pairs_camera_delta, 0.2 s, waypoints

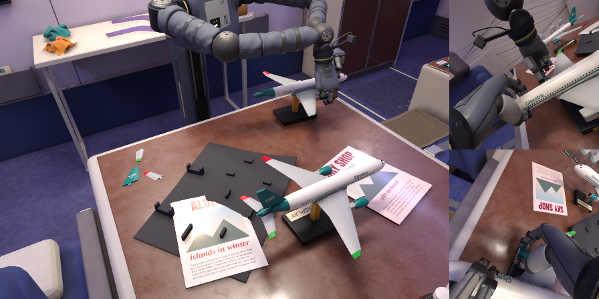R 365 -193 1191, 5 47 88, 24 85 -47, 20, tips 15 27 124, 24 60 126, 6 63 125, -10 43 56, -22 42 51. L 397 -269 1242, 12 97 23, -27 -19 94, 31, tips 15 -24 124, 24 -70 125, 7 -70 125, -9 -41 58, -21 -40 53. Base. Camera 1444, -7 -78 -62

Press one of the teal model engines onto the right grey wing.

R: position x=-2 y=+1 z=-1 grip=-17 thumb thumb_x=+5 thumb_y=+32 thumb_z=-12 index index_x=-4 index_y=-18 index_z=-7 middle middle_x=-1 middle_y=-14 middle_z=-6 ring ring_x=-1 ring_y=+0 ring_z=+1 little little_x=+1 little_y=-1 little_z=+1 | L: position x=+1 y=+0 z=+0 rotation rx=-0.3 ry=+0.2 rz=-0.1 grip=-15 thumb thumb_x=+3 thumb_y=-35 thumb_z=-13 index index_x=-2 index_y=+20 index_z=-6 middle middle_x=-2 middle_y=+17 middle_z=-6 ring ring_x=-1 ring_y=-1 ring_z=-2 little little_x=+0 little_y=-1 little_z=-1 | base forward=+0 left=+0 turn_left=+0.0
